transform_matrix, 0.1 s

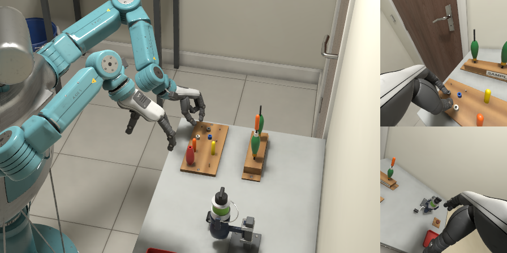R 567 3 325, 0 0 -100, 100 0 0, 96, tips 15 -12 123, 21 106 124, 4 106 125. L 537 373 78, 40 -15 -91, -34 -94 0, 5, tips 16 -32 123, 16 -61 124, 6 -43 73. Camera 1115 -1017 1374, -30 69 -66, 91 40 1
right matrix: 0.000 1.000 -0.001 0.567 1.000 0.000 0.000 0.003 0.000 -0.001 -1.000 0.325; gripper: 0.096; thumb: 0.015 -0.012 0.123; index: 0.021 0.106 0.124; middle: 0.004 0.106 0.125
left matrix: 0.851 -0.342 0.398 0.537 -0.310 -0.940 -0.145 0.373 0.423 0.000 -0.906 0.078; gripper: 0.005; thumb: 0.016 -0.032 0.123; index: 0.016 -0.061 0.124; middle: 0.006 -0.043 0.073

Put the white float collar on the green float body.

right matrix: 0.000 1.000 0.000 0.567 1.000 0.000 0.000 0.003 0.000 0.000 -1.000 0.325
left matrix: 0.854 -0.342 0.392 0.527 -0.309 -0.940 -0.146 0.369 0.418 0.003 -0.908 0.070; gripper: 0.012; thumb: 0.015 -0.027 0.124; index: 0.015 -0.066 0.125; middle: 0.006 -0.043 0.075
